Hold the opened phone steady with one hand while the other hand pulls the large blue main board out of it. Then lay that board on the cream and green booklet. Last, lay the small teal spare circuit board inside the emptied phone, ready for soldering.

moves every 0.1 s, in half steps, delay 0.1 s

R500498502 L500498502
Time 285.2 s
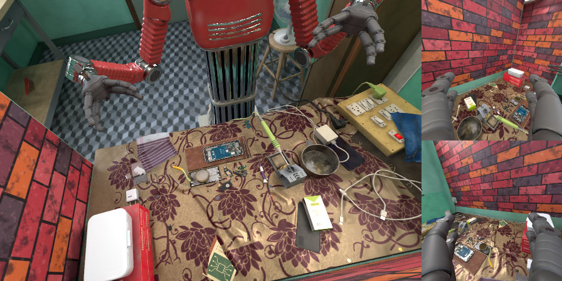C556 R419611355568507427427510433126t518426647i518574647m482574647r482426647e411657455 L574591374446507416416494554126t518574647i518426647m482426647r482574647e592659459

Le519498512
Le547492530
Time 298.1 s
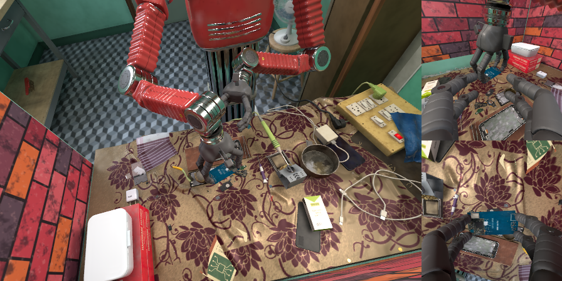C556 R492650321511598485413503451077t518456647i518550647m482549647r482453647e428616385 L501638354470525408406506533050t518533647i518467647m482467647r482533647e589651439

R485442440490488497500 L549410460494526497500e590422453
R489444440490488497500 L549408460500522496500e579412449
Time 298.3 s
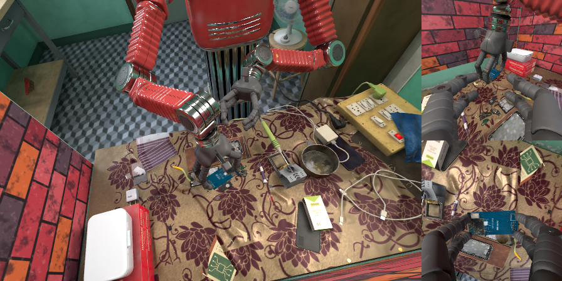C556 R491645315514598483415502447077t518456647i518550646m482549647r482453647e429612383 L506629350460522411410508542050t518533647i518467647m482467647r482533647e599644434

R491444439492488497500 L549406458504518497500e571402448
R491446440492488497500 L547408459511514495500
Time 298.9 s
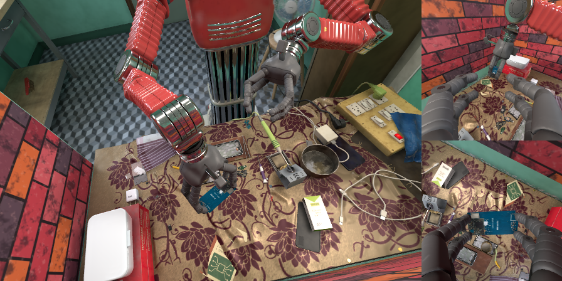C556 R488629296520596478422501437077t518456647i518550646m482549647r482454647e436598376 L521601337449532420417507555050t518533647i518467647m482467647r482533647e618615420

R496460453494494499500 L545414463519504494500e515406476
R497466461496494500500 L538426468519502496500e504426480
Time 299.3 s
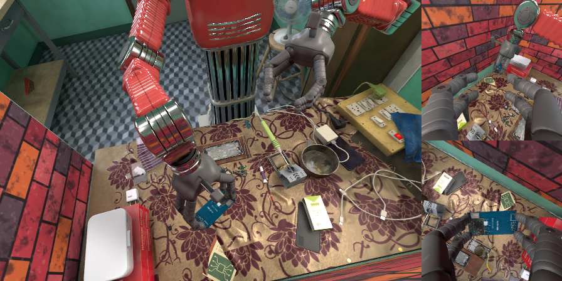C556 R487621286522595477426501433077t518456647i518550646m482549647r482454647e444587374 L530585329449544426418502557050t518533647i518467647m482467647r482533647e622595415

R497480477 L522454483511500495500
R497486488498498500500 L511474491
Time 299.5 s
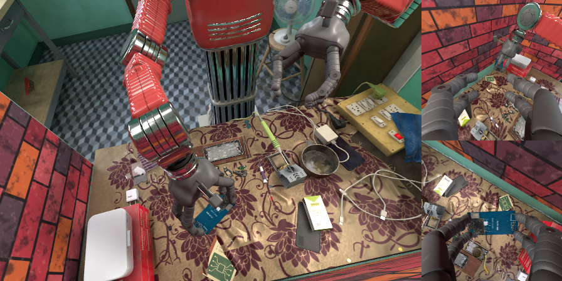C556 R487619283523594476426501432077t518456647i518550646m482549647r482454647e447582373 L533580327450549428418501558050t518533647i518467647m482467647r482533647e621589413

hold
hold
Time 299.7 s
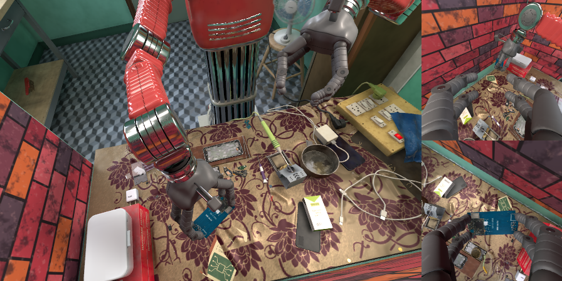C556 R487618282523594476427500432077t518456647i518550646m482549647r482454647e450579373 L534578326450550429418501558050t518533647i518467647m482467647r482533647e620587412

hold
hold
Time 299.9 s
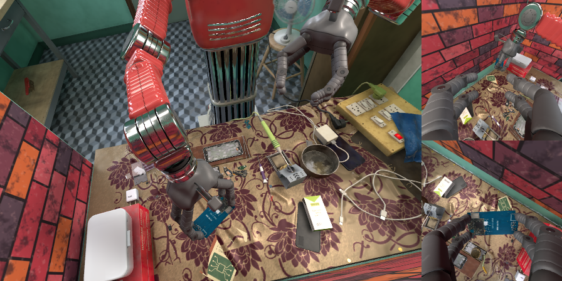C556 R487618282523594476427500432077t518456647i518550646m482549647r482454647e450579373 L534578326450550429418501558050t518533647i518467647m482467647r482533647e620587412

hold
R500496504
R499494506 L500498504
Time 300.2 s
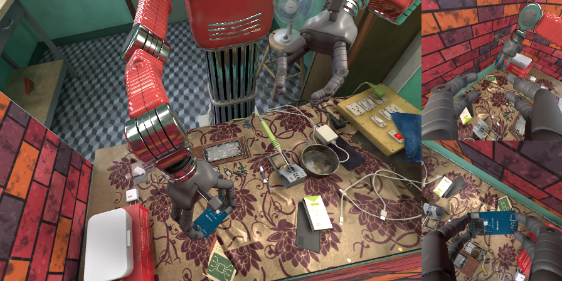C556 R487618282523594475427500432077t518456647i518550646m482549647r482454647e450579373 L534578326450550429418501557050t518533647i518467647m482467647r482533647e620587412

hold
hold
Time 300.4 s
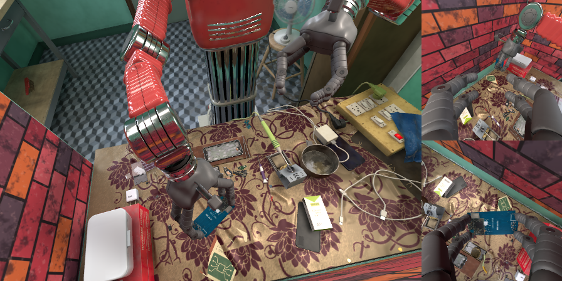C556 R487618282523594475427500432077t518456647i518550646m482549647r482454647e449580373 L534578326450550429418501557050t518533647i518467647m482467647r482533647e620587412

hold
R500500502 L500500502
R500508502e506514499 L500508502502500500500e493524495
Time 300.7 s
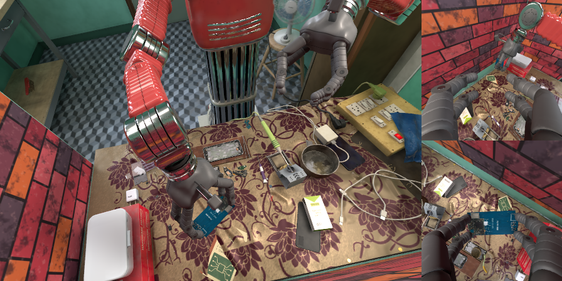C556 R487618282523594475427500432077t518456647i518550646m482549647r482454647e449580373 L534578326450550429418501557050t518533647i518467647m482467647r482533647e621587412

R500522502e506532497 L500520502e487548490
R502534500e502546496 L498534500e487562490
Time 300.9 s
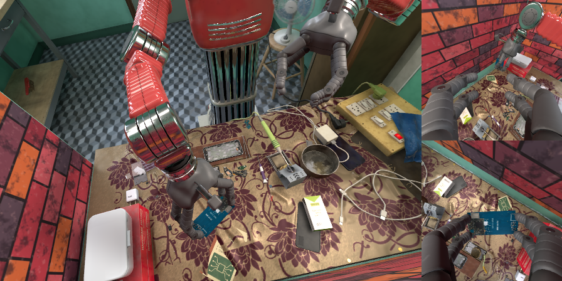C556 R487619282523594475427500432077t518456647i518550646m482549647r482454647e449581373 L534579326450550429418500557050t518533647i518467647m482467647r482533647e620588412

R500544500e501554494 L500544498e489568491
R500542502500500500500e499554494 L500540500e491564493
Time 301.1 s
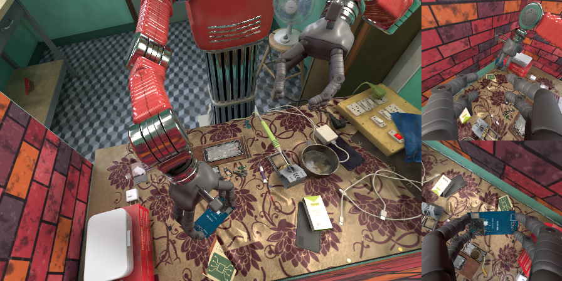C556 R487623282523594476427500432077t518456647i518550646m482549647r482454647e450586373 L534583326450550429418500558050t518533647i518467647m482467647r482533647e618595411

R500532502e499548494 L500532504e493554491
R500534502e499552494 L500534502e495556491
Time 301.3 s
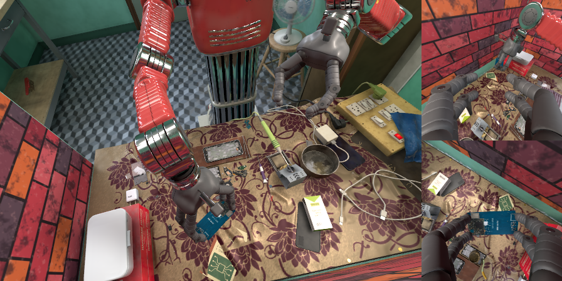C556 R487628282523594476427500432077t518456647i518550646m482549647r482454647e450592372 L534588326450550429418500558050t518533647i518467647m482467647r482533647e617602410

R500534502e499552494 L500536500e495554491
R500536502502500500500e497550494 L500536502e495552491
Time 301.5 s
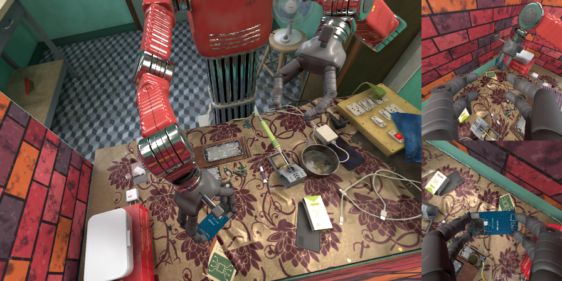C556 R487632282523594476427500432077t518456647i518550646m482549647r482454647e449597372 L534592326450550429418500557050t518533647i518467647m482467647r482533647e617607410

R500534502e497552492 L500536504e495554489
R500544502e497564492 L500544502e493562489
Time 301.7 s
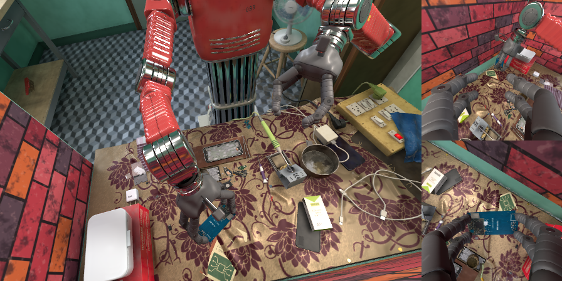C556 R487636282523594476427501432077t518456647i518550646m482549647r482454647e449602371 L534596326450550429418500558050t518533647i518467647m482467647r482533647e616613409

R500544500e497566494 L500544500e491562489
R500546502e497566494 L500544502e491564489
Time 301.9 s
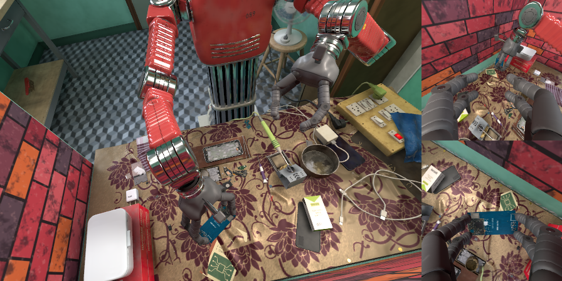C556 R487641282523594476427501432077t518456647i518550646m482549647r482454647e449609370 L534601326450550429418500558050t518533647i518467647m482467647r482533647e616619408

R500540502e497562494 L500538502e493558489
R500540504e497562494 L500540502e493558489
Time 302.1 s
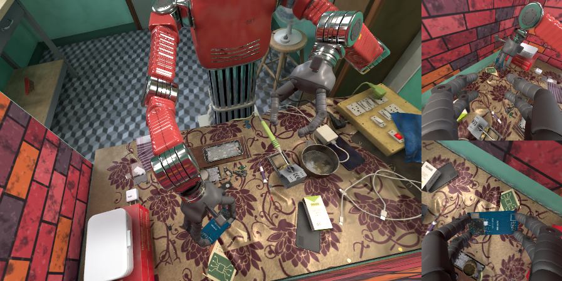C556 R487646282523594477427501432077t518456647i518550646m482549647r482454647e448616369 L534606325450550429418500558050t518533647i518467647m482467647r482533647e615626406

R498536502e497558492 L500538500e494554487
R500538502e499560492 L498540502e494558487
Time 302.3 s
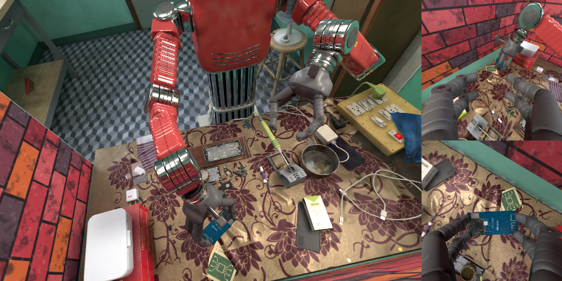C556 R487651282523594477427501432077t518456647i518550646m482549647r482454647e448623369 L534610325450550429418500558050t518533647i518467647m482467647r482533647e614632405

R500540500e499562492 L500540504e494558487
R500544502e501566492 L500544504e492564487
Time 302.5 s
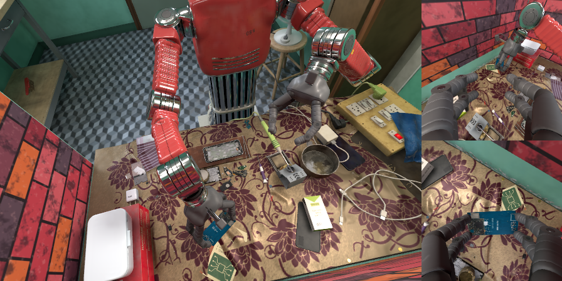C556 R487655282523594477427501432077t518456647i518550646m482549647r482454647e448629368 L534615325450550429418500558050t518533647i518467647m482467647r482533647e614638404

R500540502e501564492 L500542502e490562487
R500536502e501560492 L498536502e488558486
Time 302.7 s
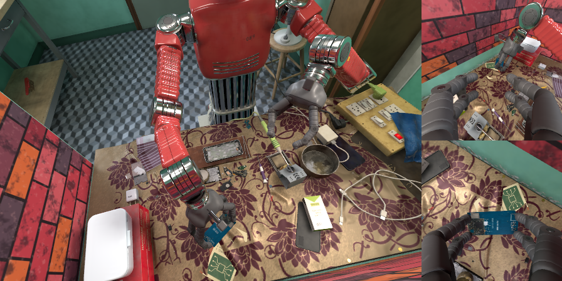C556 R487660282523595477427501432077t518456647i518550646m482549647r482454647e448636367 L534620326450550429418500557050t518533647i518467647m482467647r482533647e613645403

R500532502e503560492 L500532504e488558484
R500526502e505558491 L500526502e486554480
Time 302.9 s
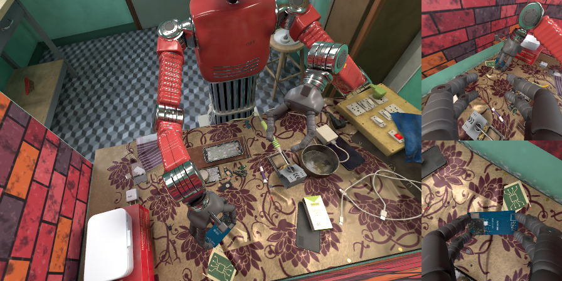C556 R487664282523594477427501432077t518456647i518550646m482549647r482454647e448642366 L534624326450550429418500558050t518533647i518467647m482467647r482533647e612651401

R500514502498500500500e507544491 L500516502e486542482
R500498502e506522497 L500502504e487524490
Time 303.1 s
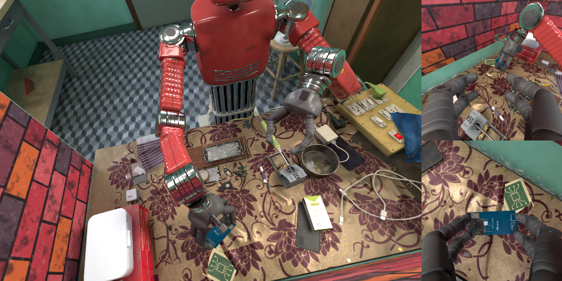C556 R487668282523595477427501432077t518456647i518550646m482549647r482454647e448648365 L534628326450550429418500558050t518533647i518467647m482467647r482533647e610657399

L499494506498500500500e492510499
hold
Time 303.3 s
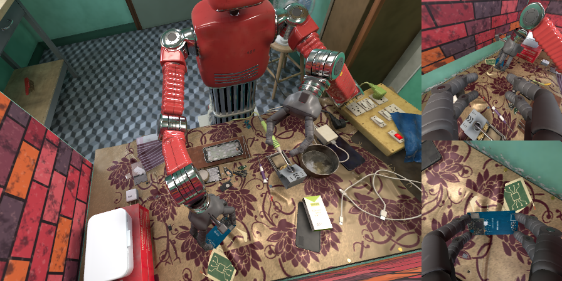C556 R487668282523594476427500432077t518456647i518550646m482549647r482454647e449651364 L534628326450550429418500558050t518533647i518467647m482467647r482533647e609659398

hold
hold
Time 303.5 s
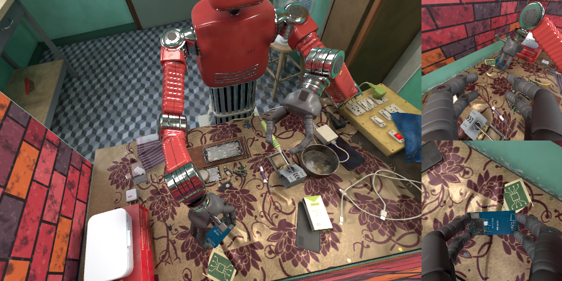C556 R487667282523594475427500432077t518456647i518550646m482549647r482454647e449651364 L534628326450550429418501558050t518533647i518467647m482467647r482533647e608659398

R504506486 L500484496
R506512468 L499468488
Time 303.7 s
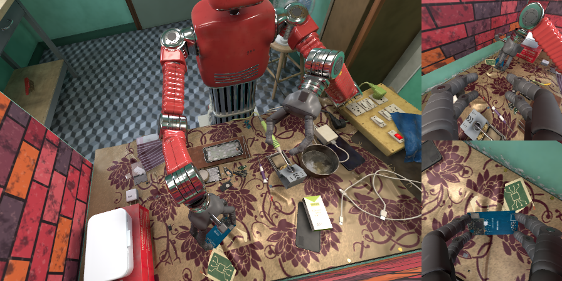C556 R487668282523594476427500432077t518456647i518550646m482549647r482454647e449651365 L534628326450550429418500558050t518533647i518467647m482467647r482533647e608659398

R508520455 L498456480
R506524450500500502500 L501454478
